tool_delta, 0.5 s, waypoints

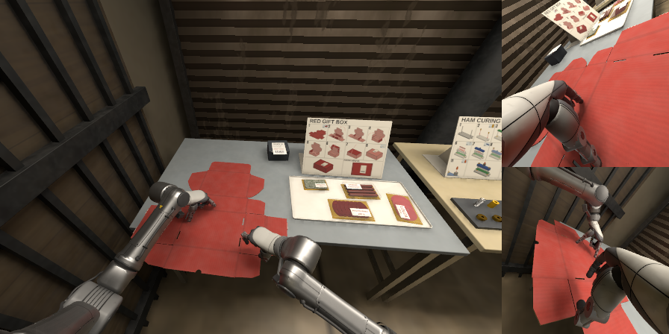R 8 679 324, -22 96 16, -71 -27 65, 31, tips 14 18 124, 17 83 124, 7 47 80, -11 43 71. L -215 715 509, 0 100 2, -74 1 -68, 76, tips 8 12 132, 16 -112 134, 7 -47 80, -11 -43 71. Base. Head 5 41. Camera 729, 0 66 75, 100 0 0

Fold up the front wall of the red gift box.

R590506496477507482495t500501498i500498500m500501500r499500500 L502502517500502500485t501488503i500497499m500500500r500500500 B500500500
